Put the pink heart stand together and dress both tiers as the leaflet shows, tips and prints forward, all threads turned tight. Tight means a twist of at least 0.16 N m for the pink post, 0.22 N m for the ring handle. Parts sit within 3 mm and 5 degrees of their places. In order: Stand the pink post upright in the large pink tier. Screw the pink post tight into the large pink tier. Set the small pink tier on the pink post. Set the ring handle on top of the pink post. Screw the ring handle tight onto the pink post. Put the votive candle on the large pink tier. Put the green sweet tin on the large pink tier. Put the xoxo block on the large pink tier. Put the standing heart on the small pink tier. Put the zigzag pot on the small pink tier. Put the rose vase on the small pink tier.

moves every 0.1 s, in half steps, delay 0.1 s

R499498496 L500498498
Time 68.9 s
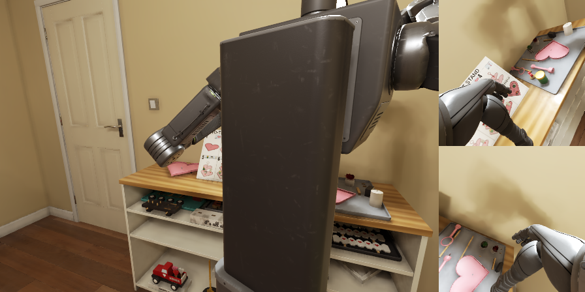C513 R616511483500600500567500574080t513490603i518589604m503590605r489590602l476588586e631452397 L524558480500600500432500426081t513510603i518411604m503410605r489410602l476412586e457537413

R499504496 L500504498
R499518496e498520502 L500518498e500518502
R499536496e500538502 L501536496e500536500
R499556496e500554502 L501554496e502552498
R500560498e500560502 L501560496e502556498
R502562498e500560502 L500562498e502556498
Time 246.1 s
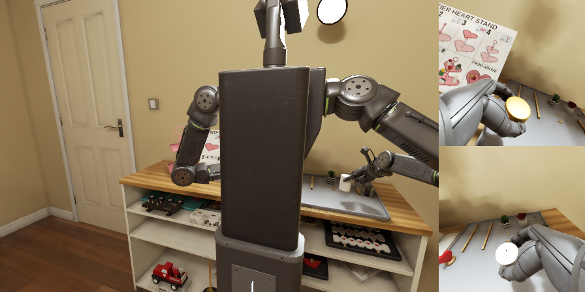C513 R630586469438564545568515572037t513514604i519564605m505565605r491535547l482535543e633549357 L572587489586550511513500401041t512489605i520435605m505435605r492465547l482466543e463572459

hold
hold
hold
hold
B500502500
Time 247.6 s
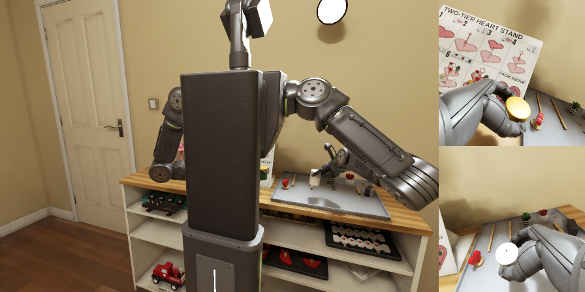C513 R599585482439564547570515570037t513514604i519564605m505565605r491535547l482535543e602550370 L542587502586550511513500401041t513489604i520435605m505436605r491464547l482465542e433572471

B500565500
B500569500
B500572500
B500574500
B500576500
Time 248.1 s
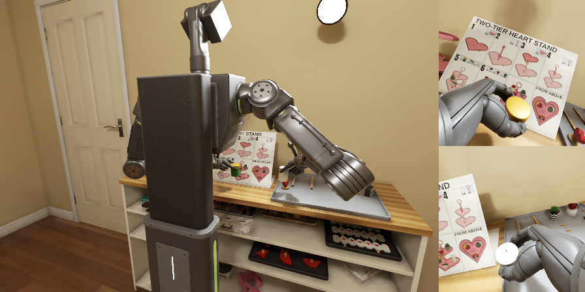C513 R566585496439564547570515570037t513514604i519564605m505565605r491535547l482535543e570550383 L510587516586550511513500401041t513489604i520435605m505436605r491464547l482465542e400572485

B500578500
B500578500
B500578500
B500577499
B500577499
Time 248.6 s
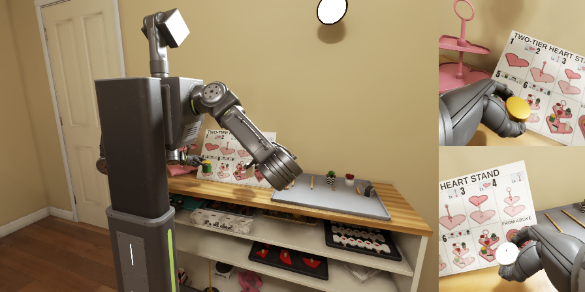C513 R526585512439564548570515570037t513514604i519564605m505565605r491535547l482535543e533550399 L469587532586550511513500401041t513489604i520435605m505436605r491464547l482465542e364572500

B500575500
B500572500
B500569500
B500566500
B500562500
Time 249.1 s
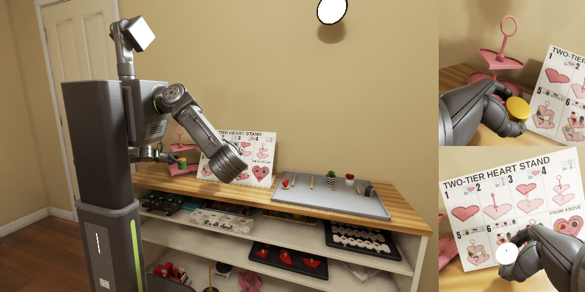C513 R496585525440564547570515570037t513514604i519564605m505565605r491535547l482535543e499550413 L439587545586550511513500401041t513489604i520435605m505436605r491464547l482465542e330572514

B500557500
B500552500
B500547500
B500541500
B500535500
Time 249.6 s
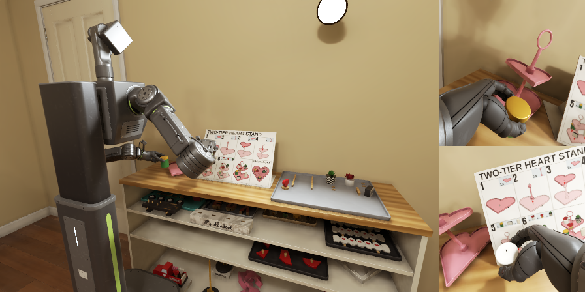C513 R472585535440564547570515570037t513514604i519564605m505565605r491535547l482535543e475550423 L415587555586550511513500401041t513489604i520435605m505436605r491464547l482465542e306572524

B500529500
B500523500
B500516500
B500509500
hold
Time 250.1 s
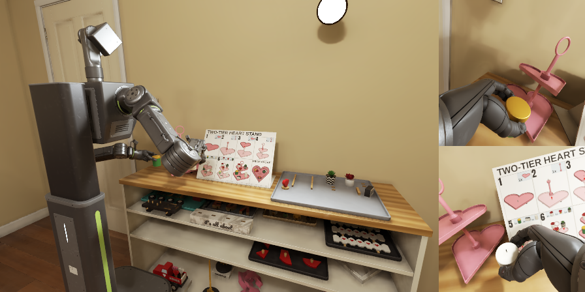C513 R462585539440564547570515570037t513514604i519564605m505565605r491535547l482535543e466550427 L405587559586550511513500401041t513489604i520435605m505436605r491464547l482465542e296572529

hold
hold
hold
hold
R478504518499508498500 L507502524500508500500
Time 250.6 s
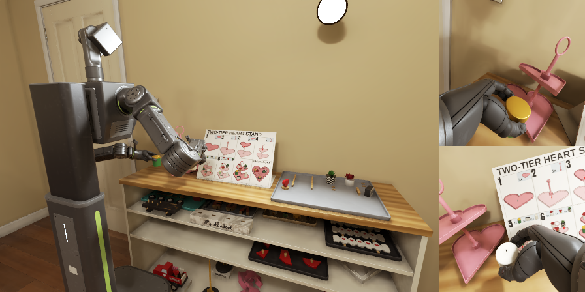C513 R462585539440564548570515570037t513514604i519564605m505565605r491535547l482535543e466550427 L405587559586550511513500401041t513489604i520435605m505436605r491464547l482465542e296572529

R456512538499518498500 L524508552500516500500
R429524569496534498500 L544516591500528500500e520476596
R414532597495546496500 L557522624498536501500e531462625
R424532626495552496500 L563528646498542501500t500487499r500499500e541446642
R449526648494552495500e374596669 L563532656497544500500e554432643
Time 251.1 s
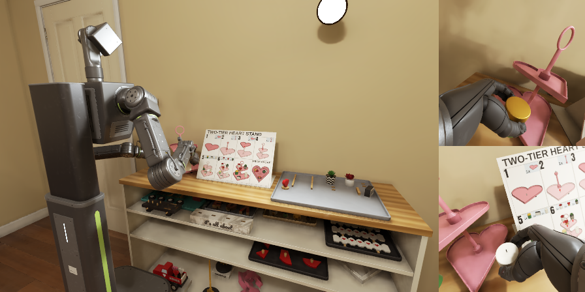C513 R451591553452566558584515552037t513514604i519564605m505565605r491535547l482535543e443572441 L414591575586551495495499400041t513489604i520435605m505436605r491464547l482465542e301568546

R483522658497544495500e446558674 L556538654497542500500e561424633
R511520656497538495500e506526666 L546542643498538501500e568422621
R536522638498530497500e542504644 L532540616498530501500e564432595
R551524615498526497500t502512498i500495500r500501500e549492622 L519532587500520500500e557446568
R557522585498520497500e540488592 L508518553e537466540
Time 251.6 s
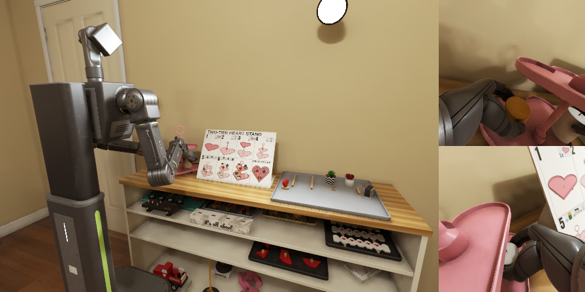C513 R452596583470569566595515528037t513514604i520564605m505565605r491536547l482535543e439579473 L423599601582550473470497405041t512489605i520435605m505436605r491464547l482465542e313555568

R553520558499514496500 Le521482520
R537512532500508497500 L500502507501502502500
hold
R511502502500502500500
hold
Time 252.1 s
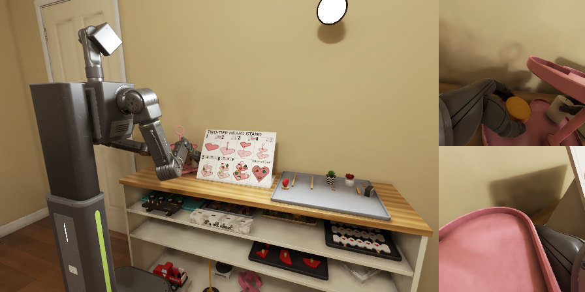C513 R459599591475569568597513522037t514514604i520564605m505565605r491536547l482535543e443577481 L424601604582550471468498405041t512489605i520435605m505436605r491464547l482465542e315552570

hold
Rt499512498 Lt502487498
hold
hold
L500496497
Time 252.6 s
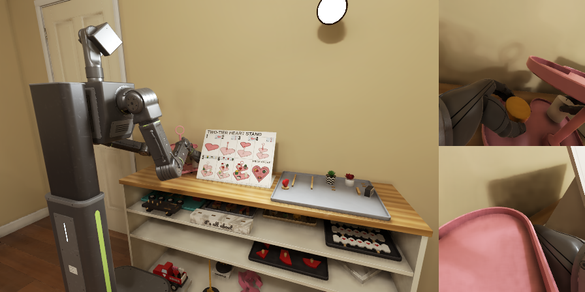C513 R460599591475569568597513522037t513514604i520564605m505565605r491536547l482535543e443577481 L424601604581550471468498405041t512489604i520435605m505436605r491464547l482465542e315552570

R500500497
hold
hold
R500498497
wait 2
R499504496 L500502497501500502500
R498508494 L500504497501500504500
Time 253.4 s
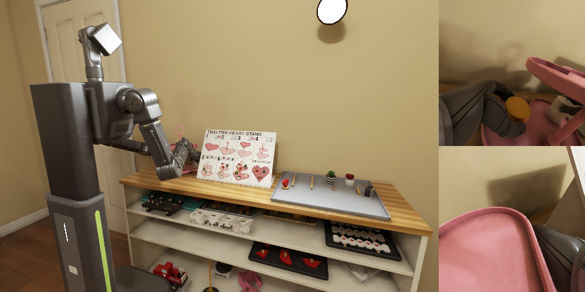C513 R460599591475569568597513522037t513515604i520564605m505565605r491536547l482535543e443577481 L424600604581550471468498405041t512489604i520435605m505436605r491464547l482465542e315552570

R498508494501500502500 L500506497
Rt501509499i500496500m500494499 L500506497501500504500t501490499i499505500m500505499
Rt500503500i500499500m500498500 Lt500497500i500502500m500502500
Rt500499500i500501500m500501500 L499502498t500501500i500499500m500499500
Rt500499500m500501500 Lt500501500i500499500m500499500
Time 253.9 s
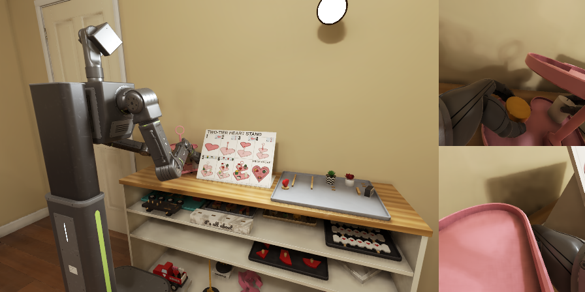C513 R460600590474569568596514522038t513514605i520564606m505565606r491536547l482535543e442577480 L424602604580553472468497405043t512490604i520435605m505435605r491464547l482465542e316552571

Rt500498500i500502500m500502500 L499500498t500501500i500498500m500498500
Rt500498500i500503500m500502500 Lt500502500i500497500m500497500
Rt500495500i500506500m500505500r500499501l500500501 Lt500505500i500494500m500493500r500501501l500500501
R500500497t500494500i500507500m500506500l501498502 Lt500506500i500493500m500492500r500500503l501502502
Rr500498505l500499504 Lt500504500r500501504l500501503
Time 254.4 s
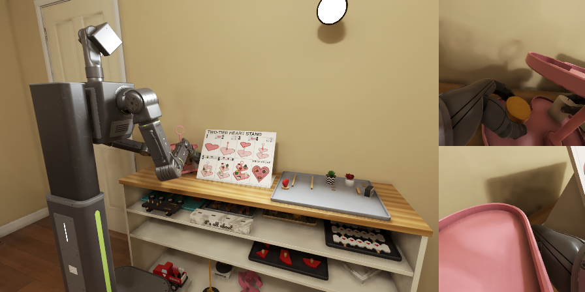C513 R460600590474569568596514522047t512510605i520569606m505570606r492536547l482535543e442577480 L424602604580553472468497405052t512494605i520430605m505430605r491464548l482465543e316552571

Rr500499503 Lt500501500r500501502l500501505
Rr500501504l500500502 Lr500502504l500501504
R499498498r500500504l501499504 Lr500501504
Rr500499504 Lr500501504l501501502
Lr500500502
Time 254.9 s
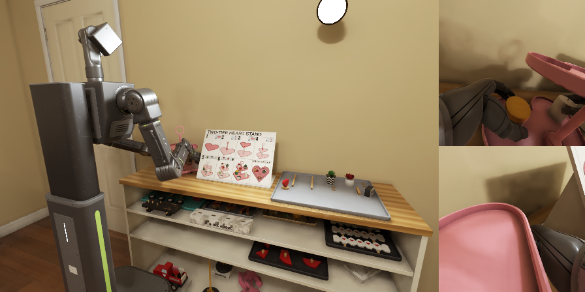C513 R460600590474569568596514522054t512506605i520573606m505573606r492535553l482533548e442577480 L424602604580553472468497405058t512496604i520426605m505425605r491466554l482467548e316552571

Lr500500501
Rr500500501 Lr500500501l500500501
hold
R498498497500504497500t500494500i500506500m500506500 L497498500t501504500i500495500m500496500
R498500494502512496500e491504501 L491498501500498500500
R496498488503518493500e490504500 L485498503500496500500
R494498485503522493500e494504495 L479498505501494502500
R490496475504524492500e496502491 L477498506501492502500
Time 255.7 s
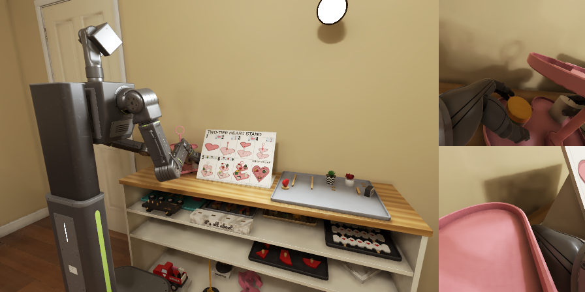C513 R460600589482569570598511515066t512500605i520578606m505579606r492534556l482532550e441578479 L422602605580553473470497405066t513500605i520421605m505422605r491466555l482468550e315552570

R484496467504526492500e490504485 L475498506501490502500
R479494456504526492500e486506476 L470496502501488502500
R471492447503524493500e485504469 L463494499501488502500
R463488433503522493500e486504456 L455490495501484502500t500494500i500506500m500505500
R456486419503518493500e479504442 L448490488501482502500t500489500i500511500m500511500
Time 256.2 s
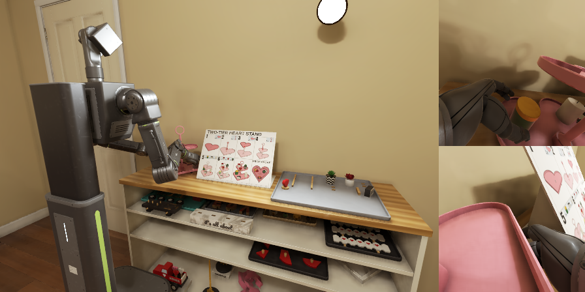C513 R457599582496568573600507499066t512500605i520578606m505579606r492534556l482532550e439579474 L417601606581554479476497403066t513500605i520421605m505422605r491466556l482468550e309554567

R458484415503504493500e479504424 L442486480501478502500t500488500i500512500m500512500e443528450
R468478420500480493500e494496411 L436484471502474503500t500489500i500512500m500512500e438528443
R482474432497456492500t500505500i500496500m500495500 L433482464502472503500t500499500i500501500m500501500
R494472446496440491500t500510500i500490500m500489500 L433482459502472503500t500495499i499503499m500503499r500500499l501499499
R501474456495432489500t500511500i500490500m500489500 L433484456501472504500t500498500i500504500m500504500r501500500l500499500
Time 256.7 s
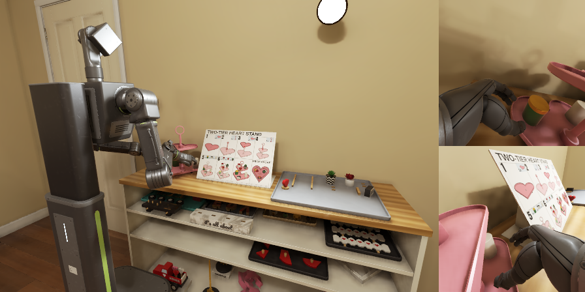C513 R450596567493568573600502508062t512502605i520577606m505577606r492534556l482532550e441577457 L405599602583556493493498400040t513487605i520435605m505435605r491466555l482468550e297559557

R504474461495428489500t500503500i500499500m500500499e638430435 L436486454500472503500t500496500i500505500m500505500r501500500
R505476462495426489500t500505500i500499500m500498499r500500499e648412446 L435488453501472504500t500499500i500500501m499500500r500500501
R506476464495426489500t500501500i500498500m500497500r500501500e652394460 L436490450501470502500t500493499i499502499m500502499r499500499
R509480467495426489500t500503500m500495500r500501500e645380474 L436492450502470503500t499500500i500501500m500501500r499500500
R510482469495426489500t500502500i500496500m500496500r500500501e640368490 L436494450502470503500t500496500i500504500m500504500r500500499
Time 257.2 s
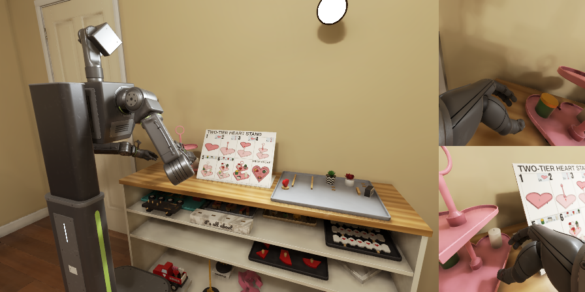C513 R450591559466572560584495554045t513511605i520569606m505568605r492534555l482532550e469560447 L392596593581558509512498401031t513482604i520439605m505438605r492466555l482467550e287561545

R510482469495426489500t500504500i500499500m500499500r500499500 L436498450501470504500t500501501i500500501m500500501r500500501
R513484469495426489500t501509499i499497499m500497499r500500498l500501499 L436502450501470504500
R513484469493428490500t500501500i500498500m500499500r500500499l500501500 L438504450501470504500t500501500i500499500e474504445
R513486469493428490500i500499500m501500500r500500501 L442504452502470503500e479502449
R514486471493434490500m500501500r500500501l500500501 L451506458502474503500
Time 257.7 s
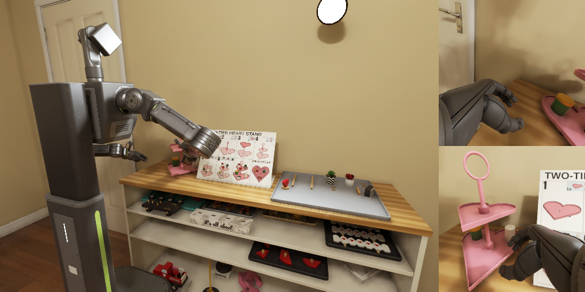C513 R450588553447577534546493588036t513516604i520565605m505565605r492534554l482533549e491533451 L379596584575561526532500405030t513482605i520440606m505439606r492466556l482467550e280562533

R519488475496442491500m500501500 L460508467501478502500
R521488478497450492500 L468508471501482502500
R516490481497452492500 L471506476501484502500
R509488481497450492500 L471506476501486502500
R503488483498452494500 L473506479500488503500e496506463
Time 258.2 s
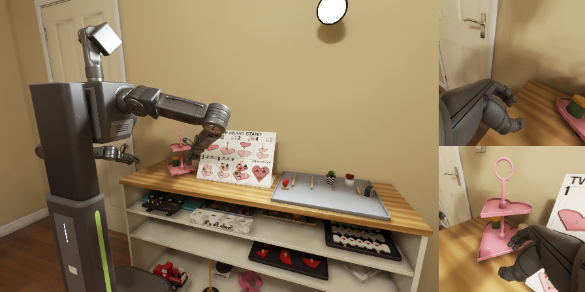C513 R454587547443582509509495599039t513513605i520565606m505566605r492534555l482533550e497520456 L371597578570561537546501411030t513482604i520439606m505439606r492466556l482467550e278562526

R501490484499460496500 L477506482500490503500e498508462
R500492490500472497500 L484504487498492501500e500508466
L490502492500494500500
hold
hold
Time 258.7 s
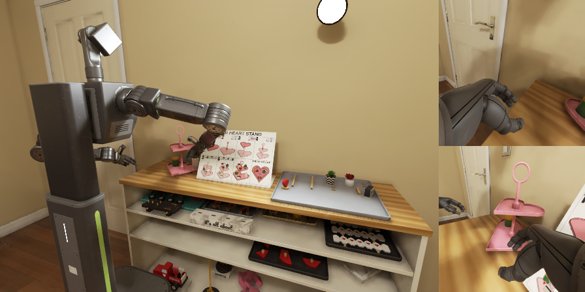C513 R454586544445583496486496599039t513513605i520565606m505566605r492534555l482533550e497520457 L368598575567562541551501414030t513482604i520439606m505439606r492466556l482467550e278563521

L499500498
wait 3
R496498498
hold
hold
R497498500
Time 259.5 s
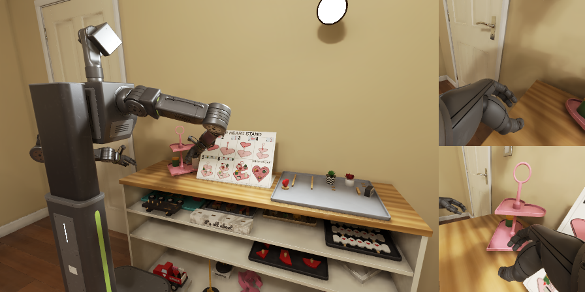C513 R454586544445583496486496599039t513513605i520565606m505566605r492534555l482533550e497520457 L368599575567562541551502414030t513482604i520439606m505439606r492466556l482467550e278563520

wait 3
B500499500
B500496500
B500491500
B500486500
B500481500
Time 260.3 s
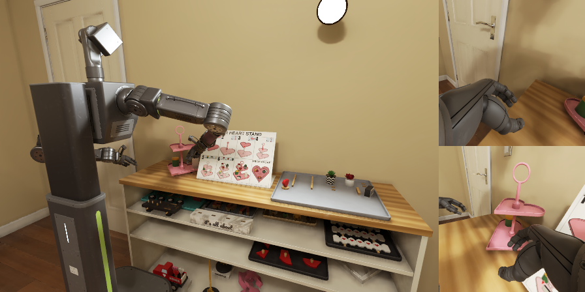C513 R456585543445583496486496599039t513513605i520565606m505566605r492534555l482533550e500520456 L370599574567562541551501414030t513482604i520439606m505439606r492466556l482467550e281563519

B500476500
B500471500
B500466500
B500462500
B500457500
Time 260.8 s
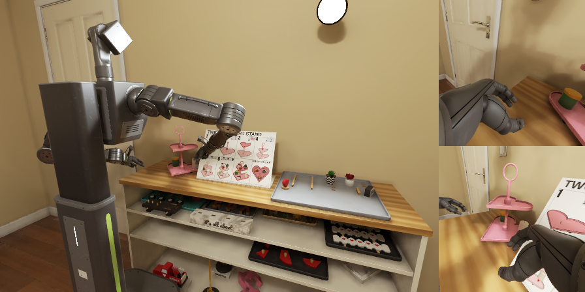C513 R471586537445583496486496599039t513513605i520565606m505566605r492534555l482533550e514520450 L384599568567562541551502414030t513482604i520439606m505439606r492466556l482467550e295563513

B500453500
B500449500
B500446500
B500442500
B500439500
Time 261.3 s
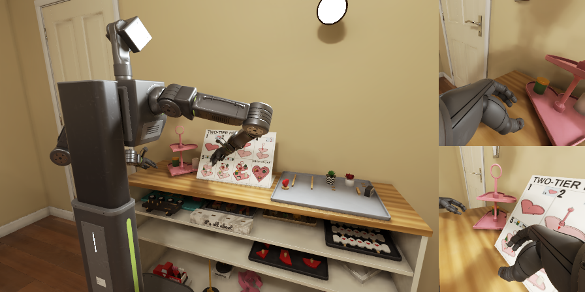C513 R495586527445583496486496599039t513513605i520565606m505566605r492534555l482533550e538520440 L409599558567562541551502414030t513482604i520439606m505439606r492466556l482467550e319563503

B500436500
B500434500
B500432500
B500430500
B500428500
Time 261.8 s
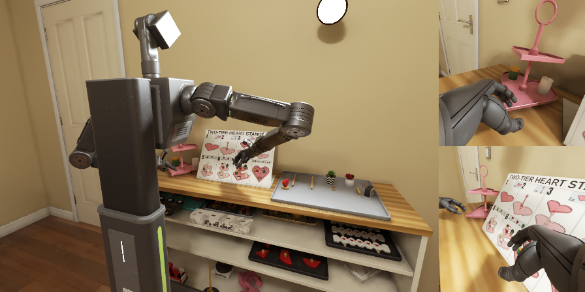C513 R530586512445583496486496599039t513513605i520565606m505566605r492534555l482533550e570520427 L444599543567562541551502414030t513482604i520439606m505439606r492466556l482467550e351563490

B500426500
B499426500
B499426500
B500426500
B500425500
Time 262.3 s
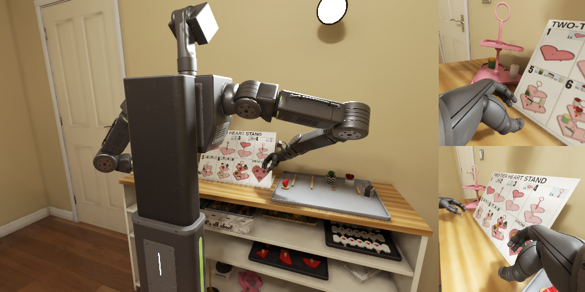C513 R561586499445583496486495599039t513513605i520565606m505566605r492534555l482533550e604520412 L475599530567562541551502414030t513482604i520439606m505439606r492466556l482467550e386563475

B500426500
B500427500
B500429500
B500430500
B500432500
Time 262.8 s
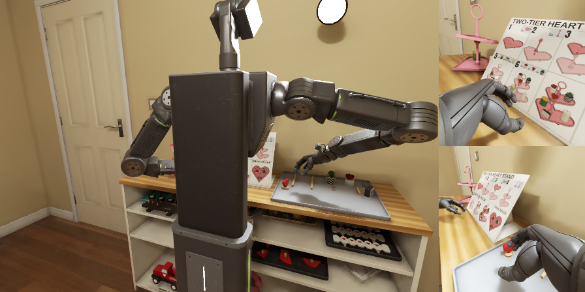C513 R596586484445583496486496599039t513513605i520565606m505566605r492534555l482533550e639520398 L509599516567562541551502414030t513482604i520439606m505439606r492466556l482467550e420563461

B500435500
B500438500
B500440499
B500443500
B500447500
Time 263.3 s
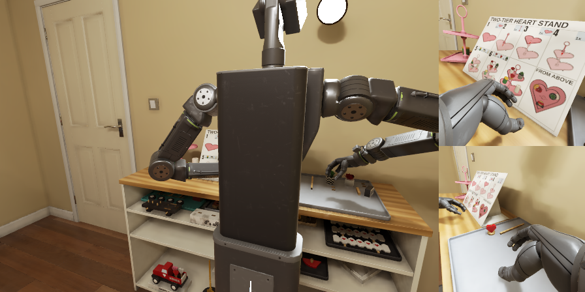C513 R625586472445583496486496599039t513513605i520565606m505566605r492534555l482533550e668520385 L539599503567562541551502414030t513482604i520439606m505439606r492466556l482467550e449563449

B500451500
B500454500
B500459500
B500463500
B500468500
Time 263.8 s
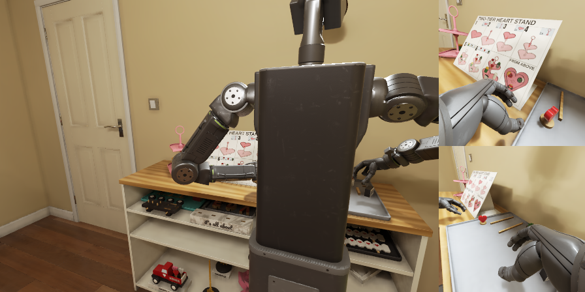C513 R646586463445583496486496599039t513513605i520565606m505566605r492534555l482533550e689520377 L560599494567562541551502414030t513482604i520439606m505439606r492466556l482467550e470563440

B500473500
B500478500
B500483500
B500487500
B500493500
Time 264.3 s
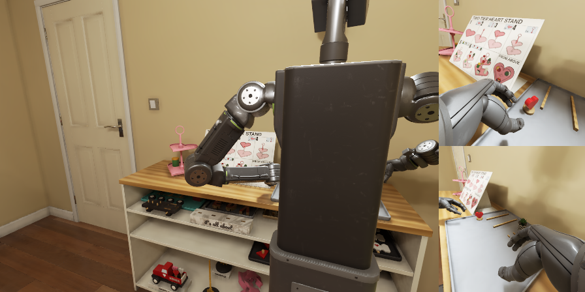C513 R656586459445583496486496599039t513513605i520565606m505566605r492534555l482533550e699520372 L570599490567562541551502414030t513482604i520439606m505439606r492466556l482467550e480563435

hold
hold
hold
hold
hold
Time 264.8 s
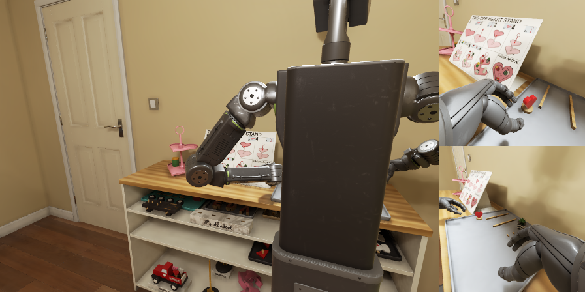C513 R656586459445583496486496599039t513513605i520565606m505566605r492534555l482533550e699520372 L570599490567562541551502414030t513482604i520439606m505439606r492466556l482467550e480563435

R511510519499488498500 L510494518501492502500e525520490
R521522544499472496500 L520490542501482502500e557542480
R535538578497452492500 L535486571501470504500e604570464
R545550600496438491500 L547490584502462506500e640580456
R551556611495432489500 L547498577502464506500e647570456
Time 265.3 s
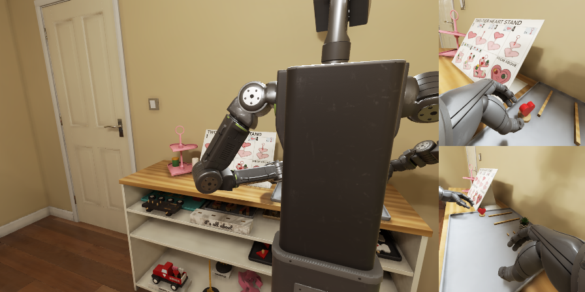C513 R661591468449585484466498594039t513513605i520565606m505566605r492534555l482533550e698530385 L574597499560563550562503421030t513482604i520439606m505439606r492466556l482467550e493572431

R548556608495432489500 L540508557501470504500e630550463
R537546589496444491500 L525508532e587528474
R526534565497456492500 L511506512501490502500e547514487
R514518537498472494500 Le518504495
R507508517
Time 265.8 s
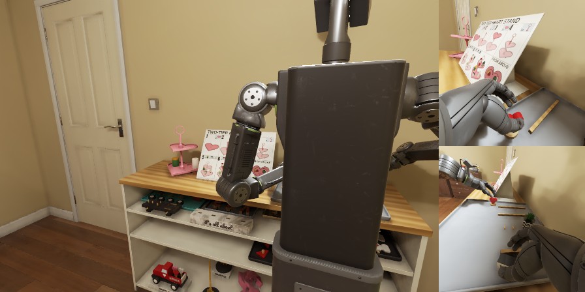C513 R669600485463586465434502575039t513513605i520565606m505566605r492534555l482533550e687538416 L579598507551564557572505430030t513482604i520439606m505439606r492466556l482467550e510578426

hold
hold
hold
hold
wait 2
L497500502
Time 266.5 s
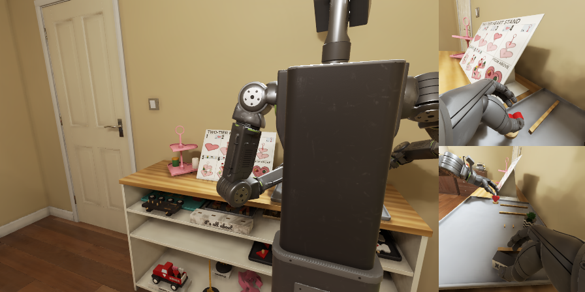C513 R670601486465586464432503574039t513513605i520565606m505566605r492534555l482533550e685538419 L579598507551564558572506431030t513482604i520439606m505439606r492466556l482467550e510578426

hold
hold
L496500501
hold
hold
hold
